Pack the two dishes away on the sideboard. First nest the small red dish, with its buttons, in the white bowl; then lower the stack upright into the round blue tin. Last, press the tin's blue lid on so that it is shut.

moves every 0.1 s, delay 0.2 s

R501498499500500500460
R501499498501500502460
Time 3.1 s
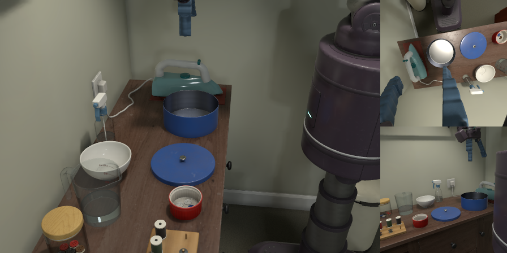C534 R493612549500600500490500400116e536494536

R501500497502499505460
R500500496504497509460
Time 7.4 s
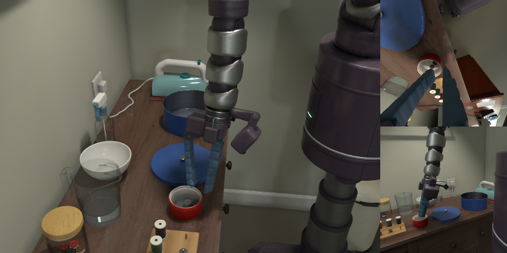C534 R509678442487595472595504468026e519544473

R495516497
R497513497
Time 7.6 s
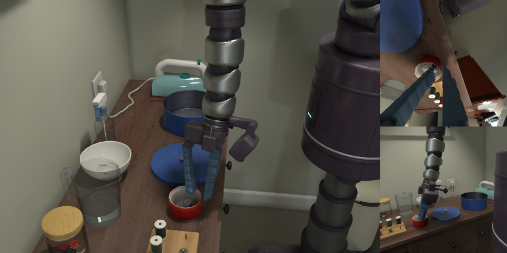C534 R508683441488595472595503468026e517549472

R498511498
R498505499
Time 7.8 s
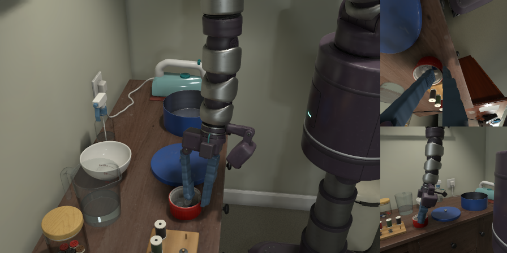C534 R507688440487595472595503468026e516554471

R499500500
hold
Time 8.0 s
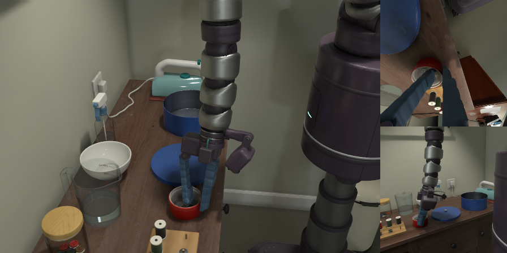C534 R506691439487595472595503468026e515557470

R501498501500500501474
hold
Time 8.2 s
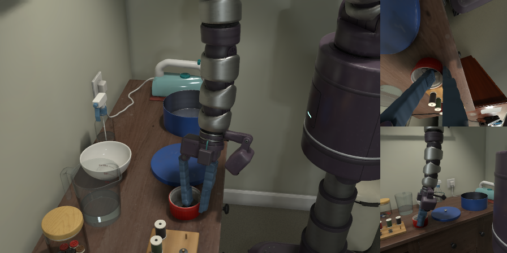C534 R506691439487595472595504468026e515557470

hold
R501499501
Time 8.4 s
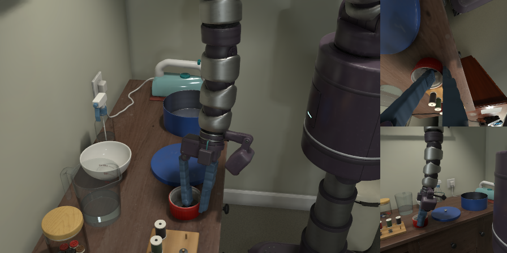C534 R506691439486595472595504468024e515557469

hold
hold
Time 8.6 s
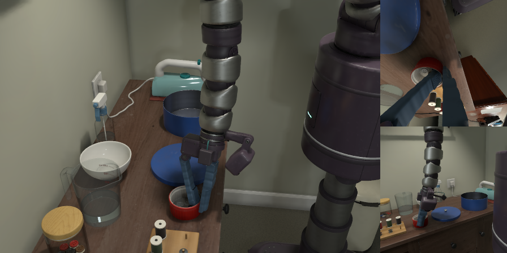C534 R506691439486595472595505468007e516557469

R500490501
R498481503
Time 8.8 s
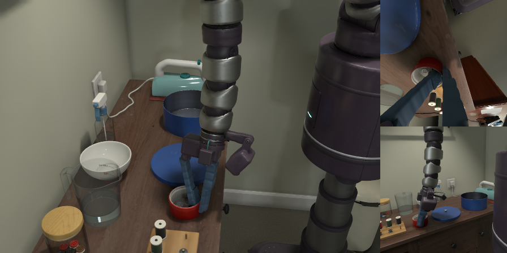C534 R506691439486595472595505468006e516557468

R489476507500502500500
R480474512500504500500
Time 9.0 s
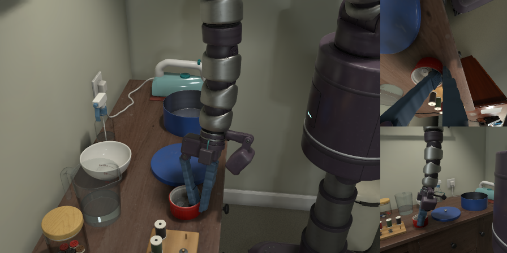C534 R506690439486595472595504468006e516556469

R472474518500505500500
R464474521500506501500
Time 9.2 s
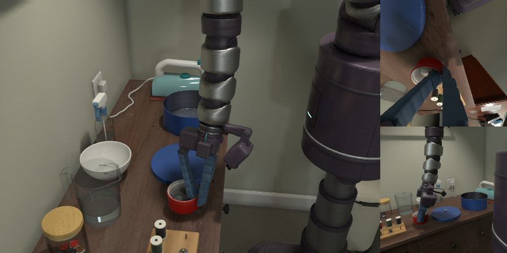C534 R503685440486595472594505467006e516551472

R460476523501507501500
R460479523501507501500
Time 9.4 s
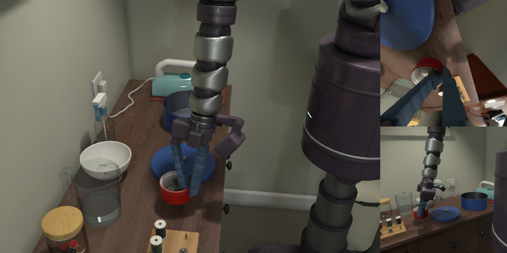C534 R498680444486595472593504463006e515547480

R457483522501507502500e500496514
R456487523502507502500
